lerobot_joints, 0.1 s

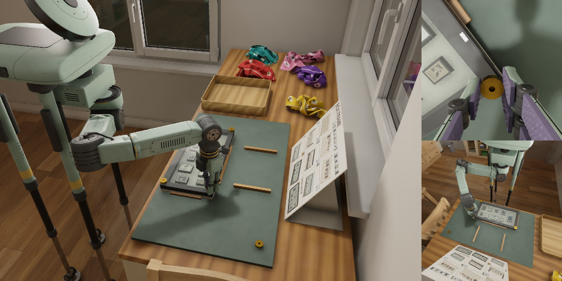R joints 73 105 -86 111 -74 89 -16, 665 -125 69, 0 0 -100, 81 -58 0, 23. Torso joints 619. Base. Camera 909 -988 922, -22 78 -59, 97 26 -2
{"j1.pos": 73.0, "j2.pos": 105.1, "j3.pos": -85.6, "j4.pos": 110.8, "j5.pos": -74.3, "j6.pos": 88.6, "j7.pos": -16.0, "grip.pos": 19, "t1.pos": 619.0, "forward.pos": 0.0, "left.pos": 0.0, "turn_left.pos": 0.0}

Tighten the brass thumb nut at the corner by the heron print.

{"j1.pos": 73.2, "j2.pos": 108.1, "j3.pos": -87.6, "j4.pos": 110.8, "j5.pos": -72.2, "j6.pos": 85.8, "j7.pos": 13.1, "grip.pos": 11, "t1.pos": 619.0, "forward.pos": 0.0, "left.pos": 0.0, "turn_left.pos": 0.0}
